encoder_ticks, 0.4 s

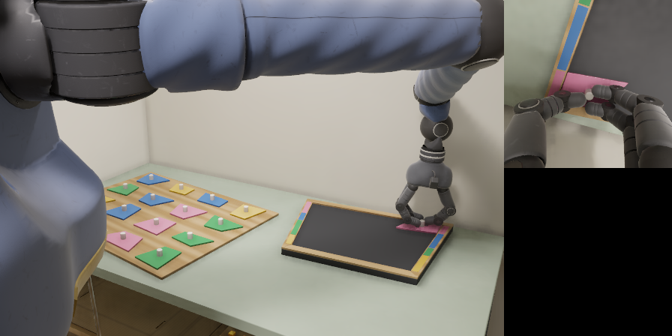R joints 95 68 -120 68 -67 13 11, 705 -815 25, -2 3 -100, 16 99 3, 2, tips 0 -14 159, 15 15 161, -15 6 159. Torso joints 762. Base. Camera -517 -470 600, 94 8 -33, 8 -100 0
3127,2817,677,2818,1284,2192,2174,2,0,-14,159,15,15,161,-15,6,159,762,0,0,2048

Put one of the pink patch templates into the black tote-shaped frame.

3129,2818,678,2818,1282,2192,2173,9,0,-19,159,15,18,161,-15,10,159,762,0,0,2048
